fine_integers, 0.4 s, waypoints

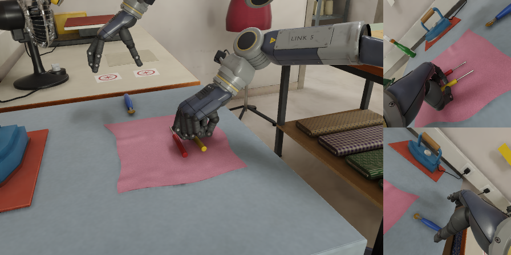R 636 -392 126, 0 0 -100, 100 3 0, 96, tips 15 -12 123, 21 106 124, 4 106 125, -13 107 122, -28 104 102. L 506 -135 1, 10 0 -99, -99 -4 -10, 0, tips 18 -35 106, 19 -56 108, 7 -44 65, -10 -42 57, -22 -41 52. Camera 675 456 346, -24 -86 -45, -96 29 -4
63636,-39244,12588,21835,22567,20,9600,1494,-1207,12305,2112,10567,12423,394,10633,12532,-1255,10670,12162,-2816,10437,10222,50611,-13475,108,-22144,21225,-1085,19,1768,-3472,10643,1858,-5574,10801,657,-4409,6495,-988,-4167,5746,-2164,-4143,5192

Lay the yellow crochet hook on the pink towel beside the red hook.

63652,-39268,12565,21837,22570,22,9600,1492,-1200,12307,2112,10562,12425,393,10631,12533,-1256,10666,12164,-2816,10434,10224,50646,-13453,-75,-22150,21227,-1088,515,1762,-3053,10711,1753,-6017,10795,654,-4412,6576,-988,-4067,5746,-2130,-4145,5183
